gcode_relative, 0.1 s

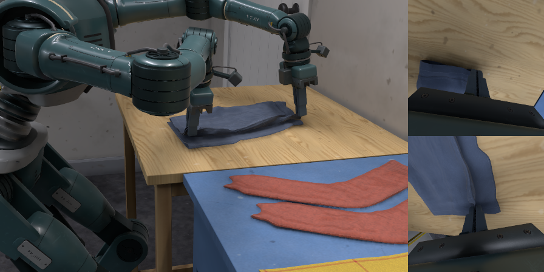R 341 -64 832, -7 25 -97, 30 -92 -26, 3. L 613 75 837, 16 0 -99, 30 -95 5, 2. Base. Camera 358 -1168 1212, 1 94 -34, 100 0 2

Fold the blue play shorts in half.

T1 G91 G1 X-0.8 Y-1.7 Z-1.0 A-0.3 B-0.1 C0.0 S2.6
T2 G91 G1 X-0.9 Y-0.4 Z-0.5 A0.0 B0.0 C0.0 S0.0
